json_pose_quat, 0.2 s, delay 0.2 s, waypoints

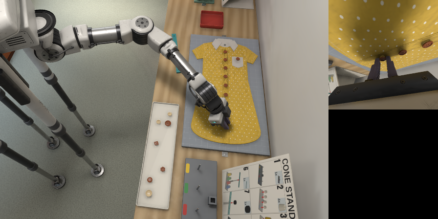R 839 -433 41, 42 -34 -84, 62 78 -1, 18. Base. Camera 438 -766 984, 16 46 -88, 94 -33 0
{"arm": {"position": [0.839, -0.433, 0.041], "rotation": [0.264, 0.315, 0.906, -0.098], "gripper": 0.018}, "base": [0.000, 0.000, 0.000]}

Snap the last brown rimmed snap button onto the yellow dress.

{"arm": {"position": [0.839, -0.433, 0.043], "rotation": [0.265, 0.316, 0.906, -0.097], "gripper": 0.040}}
